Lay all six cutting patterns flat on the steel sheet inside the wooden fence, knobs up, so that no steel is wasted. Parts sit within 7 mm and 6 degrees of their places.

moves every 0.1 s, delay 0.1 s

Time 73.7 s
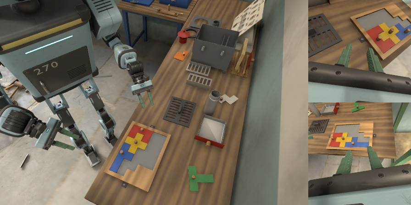C554 R422682336581557489486500401037e327695379 L495714406535560428410499456038e431678509

L525501551500482499500e466490500
L524499552500482500500
L523497553500482500500
L523496552501482500500
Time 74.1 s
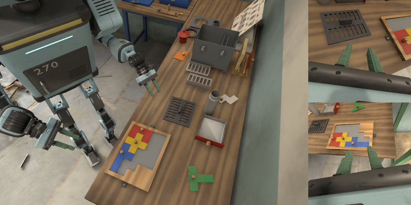C554 R422682336581558489486501401037e327695379 L506714428553560440425499434038e418672511

L523497552501482500500
L524498552500482499500
L524500552500482499500e492499496
L524500552500482500500
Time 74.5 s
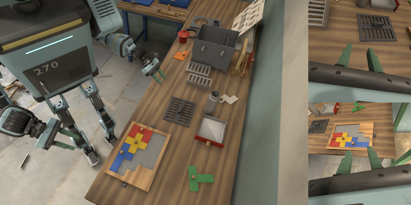C554 R422682336581558489486500401037e327695379 L516713451567560456445500416038e411670510

L524500553500482500500
L524501552501483499500
L523500552501483499500
L523500552500482500500
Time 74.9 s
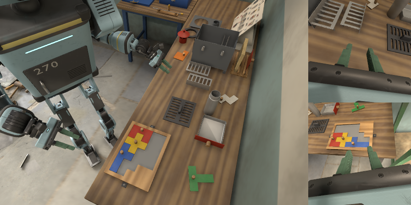C554 R422682336581558489486500401037e327695379 L527713475576560475469500405038e411671508

L523500552500482500500e512512493
L523500552501482500500
L522500553501482500500
L522500552500482499500
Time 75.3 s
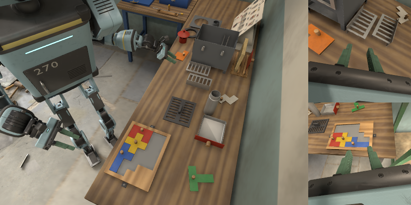C554 R422682336581558489486500401037e327695379 L537713498580560496496500400038e416676505

L522500551500483499500
L520500548501484500500
L518502541501486500500e526507498
L516506530501490500500e523505499
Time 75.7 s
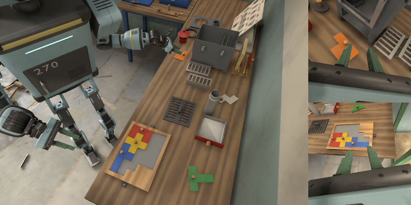C554 R422682336581558489486500401037e327695379 L546713520579559517521499402038e426682502

L513509518501495500500
L509509508500498500500
L506506503
hold
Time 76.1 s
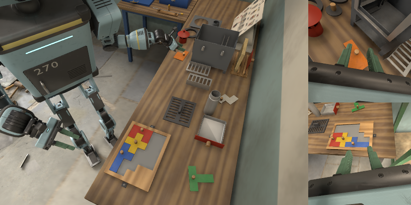C554 R422682336581558489486500401037e327695379 L552717529577559524530500405038e434683502

hold
hold
L502506500
L504512501
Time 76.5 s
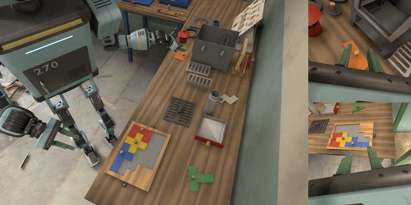C554 R422682336581558489486500401037e327695379 L553718530577559524531500405038e435683502

L506517502
L507520502501499500500
L506518502
L505514501
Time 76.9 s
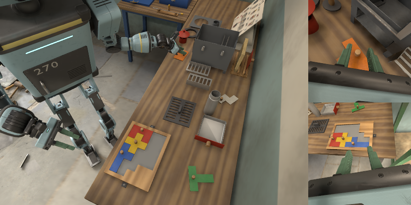C554 R422682336581558489486500401037e327695379 L556726530577559525531500405038e438685500

L504510502
L504507501
hold
L500501500
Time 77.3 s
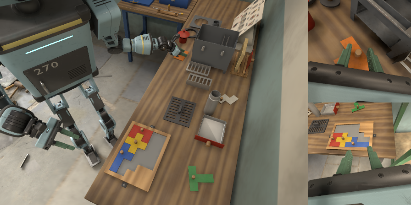C554 R422682336581558489486500401037e327695379 L557730531576559526531500405038e441685499

L499500501500500500463
hold
hold
hold
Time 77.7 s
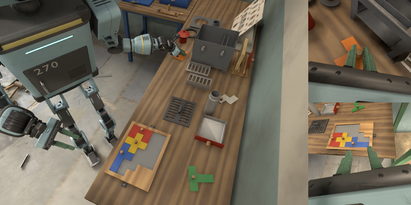C554 R422682336581558489486500401037e327695379 L557730531577559526531500405015e441685499

hold
hold
L501493500
L501484499
L500472500
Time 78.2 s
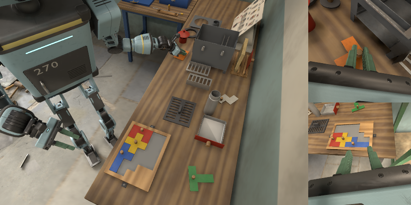C554 R422682336581558489486500401037e327695379 L557727531577559526531500405015e441685499

L500463500
L500456500
L501452500
L501450500e501487518
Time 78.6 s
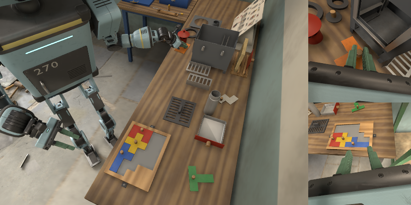C554 R422682336581558489486500401037e327695379 L557711531577559526531501405015e439683502

L501450500
L501450500
L501451500
L500454500
